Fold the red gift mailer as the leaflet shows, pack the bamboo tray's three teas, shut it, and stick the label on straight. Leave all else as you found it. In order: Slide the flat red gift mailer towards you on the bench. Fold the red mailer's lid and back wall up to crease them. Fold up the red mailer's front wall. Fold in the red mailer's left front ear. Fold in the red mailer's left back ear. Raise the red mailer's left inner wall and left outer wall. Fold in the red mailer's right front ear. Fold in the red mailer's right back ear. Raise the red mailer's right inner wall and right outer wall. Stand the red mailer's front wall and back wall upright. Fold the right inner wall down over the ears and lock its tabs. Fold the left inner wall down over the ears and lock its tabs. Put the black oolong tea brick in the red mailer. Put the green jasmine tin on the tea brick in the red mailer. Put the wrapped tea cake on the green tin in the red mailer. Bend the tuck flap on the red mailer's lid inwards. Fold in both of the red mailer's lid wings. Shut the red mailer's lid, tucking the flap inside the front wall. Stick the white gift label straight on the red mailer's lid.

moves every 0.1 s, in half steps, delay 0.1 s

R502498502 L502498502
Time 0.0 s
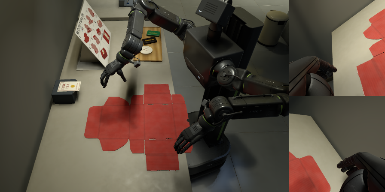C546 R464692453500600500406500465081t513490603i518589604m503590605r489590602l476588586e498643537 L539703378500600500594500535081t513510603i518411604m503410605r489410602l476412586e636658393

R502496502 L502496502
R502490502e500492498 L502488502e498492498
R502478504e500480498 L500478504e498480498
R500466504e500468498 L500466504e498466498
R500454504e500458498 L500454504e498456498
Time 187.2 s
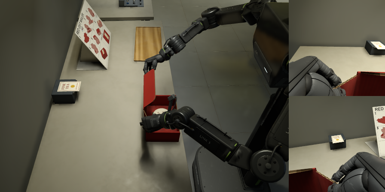C546 R503699474473572436412508546000t513534604i518544605m502543604r490542602l477540591e590661545 L501700405483574565595494532000t514466604i517456605m504457604r490458603l477459592e589668335

R514500492488534498500 L518500508514458498500
R514500492486534500500 L516500510516460498500e517536528
R514500490486534500500 L516500510516460498500
R514500488486534500500 L516500510516460500500
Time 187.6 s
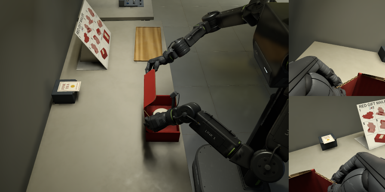C546 R505699473462568438421511561000t514534605i518543605m507543605r489542601l477540592e591666542 L503700406469570564585490551000t514466604i517457605m504457604r490458602l477459592e592675339

R512500488486532502500 L514500512516460502500
R512500486486532502500 L514500514516460502500t505462474i498521488m501509495r501507496l501501499
R512502486486530502500t505541471i497477487r501496498 L514502514516462502500
R510502486486526502500 L512502516516468502500
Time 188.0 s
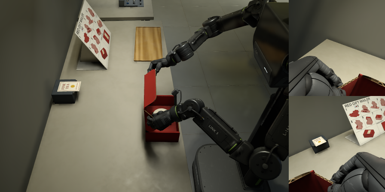C546 R506700472450564442433515573000t513533605i518543605m507543605r489542601l477540592e592671539 L504700407455565561572486568000t514466604i518457605m506457604r489458602l477459592e595681344

R510500486486520502500 L512500516516474502500
R506500488 L508500514
R504500490492506500500 Li498520489m497511494r502507497
L504500508506498500500
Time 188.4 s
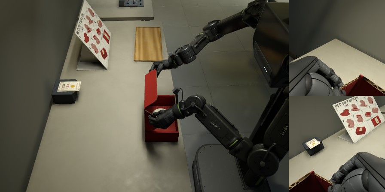C546 R507700471443561444441518579000t513533605i518543605m507544605r489543601l477540592e593675535 L506700408446561558562483576000t513467604i518457605m507456604r489457602l477459592e597685350

Rm497488494
L502500506i498521488m501511495
hold
R502498492494500500500t505539474i497479488m497489495r502495498 L502500508504500500500t505464477i499520489m502509496r501506497l500501500
R504500486490510500500t504533481i498483491m497491496r501496499 L504500514510490498500t503471484i498516492m501507497r501505497
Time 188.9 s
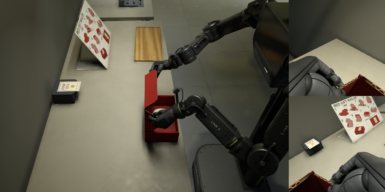C546 R507700470443561445442518580000t513533605i518543605m507544605r489543601l477540592e593675534 L506700409445561558562482577000t513466604i518456605m503456605r490457602l477459592e598686350

R507500478484520498500t502526488i498487494m497493498r501498499e493518470 L507500522516480496500t502478490i499511495m500505498r501504498e497516536
R511502472480530501500t502521491i499489495m498496499r500499500 L513502530520472499500t501483493i499509496m499504498r501503499l499500500e503524550
R517506470480532507500t501518493i498491496m499497499e511544448 L519504532520470505500t500486495i499508497m499504499r500502499
R533516473484522518500t501516494m500497499r500499500e547560451 L535516525514478518500t500488496i499507497m500504499l500499500
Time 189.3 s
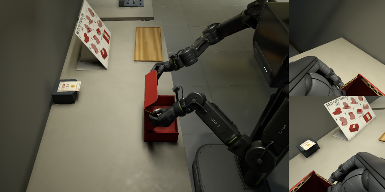C546 R508700469438559447450522584000t513533605i521544606m503545606r490544602l477540592e592678531 L506700410441558556554477581000t513467604i518455605m504454605r490456602l477460592e598688354

R551528479491512530500t500515495i497491497m500497499l501500500e585568460 L553528519509488530500t499490496i500507497m500504498r500502499
R566538484497504540500t500513496i499491497e613568467 L566540512505496538500t499491496m501504498r500501499
R572548488499500542500t500512496i499491497l500501500e627562467 L572548510501500542500t499492497i500507498
R570560488503498538500t500512496l500499500e631554462 L572558508499502536500i500506498r500501500
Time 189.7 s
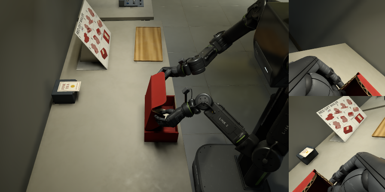C546 R515702467424544452456520588002t513532605i518546606m503547607r489545602l478540592e602687525 L514703412426544551548481586002t513468604i518454605m503453606r489456601l477459592e607692357

R568570490507498530500t501511496i499492497m501495498l499500500e627546455 L570570508495504530500t499493498m500505498e594516505
R562582490509500526500e619538445 L562582508493502526500e597520529
R554586491509500522500t502508498i499494498m500496499r500498499e604530441 L554586509493502522500t500495499i499504499m500504499e595520547
R538568491t501503499i499498499m500499499r500499500e573518452 L538568509494502514500t501498500i499501500m500501500r500500499e571516542
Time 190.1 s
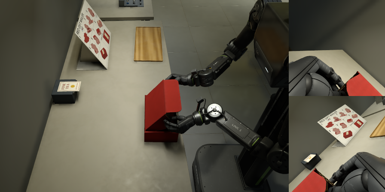C546 R525712466417531455455509589002t511532605i518546606m503547607r489545602l477540592e622695519 L524712412419532549550492587002t512469604i519454605m503453606r489456602l477459592e622695358

R522544493504498506500t500499500i499500500m499501500r500501500 Lt501500500i500499500m500499500r500499500
Ri500500499m500502500r500502500l500502500 Lt501501500m500498500r500498500l500498500
R504510496502498500500t501498500i500500499m500502500r500503500 L502510506t501502499i500500499m500498499r500497501l500497500
R502504496t501497500i500501500m500502500r500503500l500503500 Lt500503499i500499499m500497499r500496500l500497500
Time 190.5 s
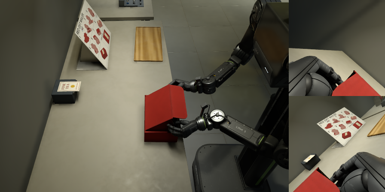C546 R529719466415529455455504589006t511531605i518549607m502549607r489546602l477541592e631697513 L528718412418528549550496586006t512470605i519451606m503451606r489455602l477458592e630697363

Rt501495500i500505499m500505499r500506500l500506500 Lt500505500i500495500m500494500r500492500l500495500
Rt501494500i499506499m501506498r500507500l500513501 Li499495499m500496500r500493500l500490500
Rt501496500i499505498m501504499r500505500l500511500 Ll500492500
Ri500502499m501501499 Ll500494500
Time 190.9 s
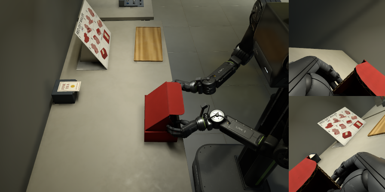C546 R529719466416529455454504589016t512526605i518555606m503555606r489553602l477551592e632697513 L527719412418529549550496586016t512474604i518445605m503446606r489447602l477450592e631697363

R506496502t500498500m500501500r500502500l500505499 L506498500t500503500i499498500m500498500r500497500l500494500
R526482513t500493500i500505501m500506500r500507500l500509500 L526484487t500508500i499493500m500492499r500492500l500491500
R547466527t500489500i500510501m500511500r500510500l500512500 L545468471t500512500i500490500m500486499r500489500l500487500
R553454547i500509500m500509500r500510500l500510500 L553454451m500490499r500490500
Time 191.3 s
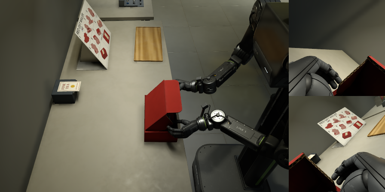C546 R530718466416529455454504589025t512521605i518558605m503559606r489558602l477560592e632697514 L529718412418529550551496586026t512479604i517440605m503441605r489442602l477440592e631697362

R548448561e561474546 L546448435m500496500e550470441
R536446575e567472538 L532446425e555470451
R526450577e569474526 L520448423e557472464
R516462558e550480517 L512462442e546480481
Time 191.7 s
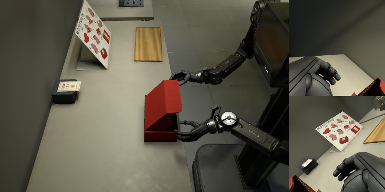C546 R538710476416529455454504589039t512514605i518566605m503566605r489566602l477568592e641693521 L536710402418529550551496586040t512487604i517434605m503434605r489434602l477433592e639693354

R509478534e530490507 L507478466
L504490486
hold
hold
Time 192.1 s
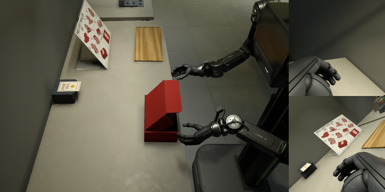C546 R539707482416529455454504589039t512514605i518566605m503566605r489566602l477568592e647690523 L537706396418529550551496586040t512487604i517434605m503434605r489434602l477433592e645690351

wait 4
R500500502
hold
hold
R496486492508486500500t500495500i500504500m500504500r500504500l500504500 L496500494490508492500t500506500i500495500m500494500r500495500l500494500
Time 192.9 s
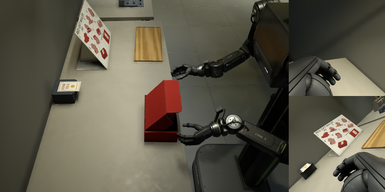C546 R539707482416529455454504589039t512514605i518566605m503566605r489566602l477568592e648691523 L537706396418529550551496586040t512487604i517434605m503434605r489434602l477433592e645690351

R490472484516474500500t500491500i500508500m500508500r500508500l501506500 L490502490480518485500t500511500i500489500m500489500r500489500l500490499
R485458478524462499500 L484502486471526477500t500516500i500484500m500484500r500484500l500487497
R483454476526458499500 L482500486467530475500t500517499i500486500m500483500r500483500l500487495
R483452474528456497500 L482500486467530473500t500514499i500487499m500487500r500489500l499490495
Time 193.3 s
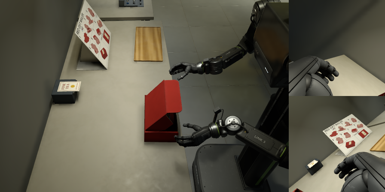C546 R537703479422533447443497582054t512506605i518573605m503573606r489573603l478574592e644689528 L535707395426541553558500581067t512500605i517421605m503421605r489420602l477420590e641688346

R483452474528456495500l499501500e426450580 L482500486467530473500r500493500
R483450474528456495500e418444578 L482500486467530473500
R483450472528458493500l499501500e414438572 L482502486465530473500
R483448472528458491500l500501500e410436564 L482502486465530473500
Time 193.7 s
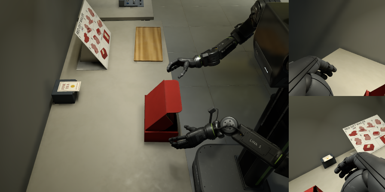C546 R535695475437544436425487565056t512505605i518573605m503574605r489574602l477575592e634682540 L533708393442560555571504570081t512511603i518410604m503411605r489410602l477414587e630681334

R483448470530458489500e407434555 L482502486465530471500
R483446470532460489500e407434547 L482500486465530471500
R483446468534460489500 L484500488467530471500
R483454464534462487500 L484500488467532473500
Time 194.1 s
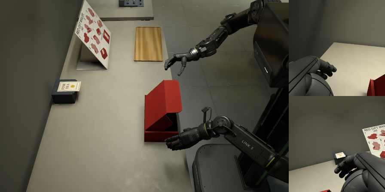C546 R532688470455558432412483544056t512505605i518573605m503574605r489574602l477576591e620672549 L530709391461578550582505557081t512511603i518410604m503411605r489410602l477414587e619674327

R485466456536464487500 L484502488467532473500
R487478446536468487500 L482502488467530473500
R486488440538468487500 L482502488467530473500
R488494436540470487500 L482502490467530473500l500498499
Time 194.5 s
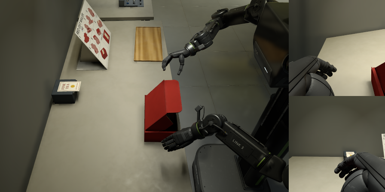C546 R530683463471573438404483524056t512505605i518573605m503574605r489574602l477576591e605666550 L528710388481590539591501542081t512511603i518410604m503411605r489410602l477414587e610668325

R488496434542472489500 L482502492467530473500
R490496432544474491500 L482502492467530473500
R490496434546476493500 L482502492467532473500
R490496432548476495500e400480425 L476504495469534477500
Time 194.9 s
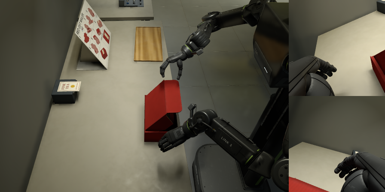C546 R528684453485587453401486506056t512505605i518573605m503574605r489574602l477576591e591666542 L525711386500597524596493528081t512511603i518410604m503411605r489410602l477412586e601666326

R490496432548478495500e396458425 L470504499476538483500
R490496432546478497500e394432427 L462506503482544490500
R490498432546480499500e390398429 L456506507486548496500
R490498434546478503500e394374425 L452506509490550500500
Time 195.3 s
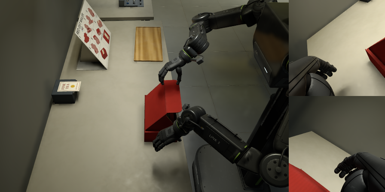C546 R526684443492596475401489490056t512505605i518573605m503574605r489574602l477576591e575661530 L520713386513599509599486508081t512511603i518410604m503411605r489410602l477412586e593665329

R490498440546480505500e406366420 L450506511492550500500
R493498460534486503500e438402440 L448506509494552502500
Re467440461 L448506511494552502500
L448506511494552502500
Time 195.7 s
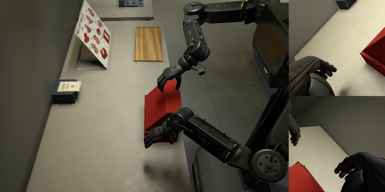C546 R525684435492600495403491479056t512505605i518573605m503574605r489574602l477576591e559643519 L513714387515599502598486485081t512511603i518410604m503411605r489410602l477412586e587664332

L448506513492552502500
L448506513492552502500
L448506511494552502500
L450506511494552502500
